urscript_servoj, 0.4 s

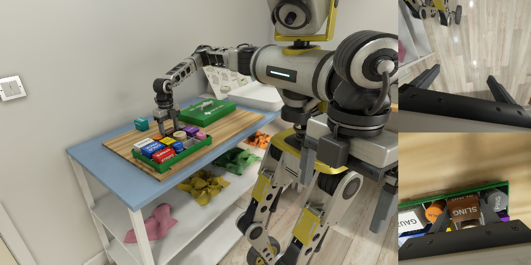R joints 90 87 -105 114 -96 76 98, 342 -404 67, 0 0 -100, -94 -34 0, 65. L joints 3 109 10 126 113 -89 37, 305 343 247, 0 0 -100, 0 100 0, 110. Torso joints 417. Base. Camera 606 518 519, -36 -82 -44, -90 44 -9
servoj([1.5711, 1.5128, -1.8328, 1.9914, -1.6792, 1.3323, 1.7132]) # right
rq_move(105) # right
servoj([0.0525, 1.9001, 0.1793, 2.2028, 1.9719, -1.5576, 0.6516]) # left
rq_move(0) # left
set_torso([0.417])
set_base([0.000, 0.000, 0.0000])

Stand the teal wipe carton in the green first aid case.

servoj([1.6408, 1.5454, -1.7370, 1.9788, -1.6071, 1.4810, 1.5707]) # right
servoj([0.0506, 1.9015, 0.1806, 2.2026, 1.9724, -1.5565, 0.6517]) # left
set_base([0.000, 0.000, -0.0002])
